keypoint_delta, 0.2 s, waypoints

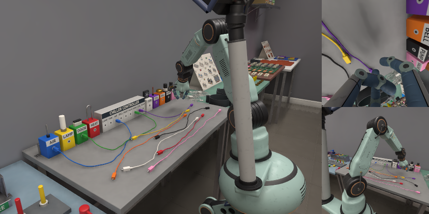R 128 459 1425, -2 90 43, -1 -43 90, 28, tips 0 28 103, 16 9 146, -16 10 146. Base. Camera 1354, 0 34 94, 100 -1 0

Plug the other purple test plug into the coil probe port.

R527503526512500499525500498t500500499i500500500m500500500
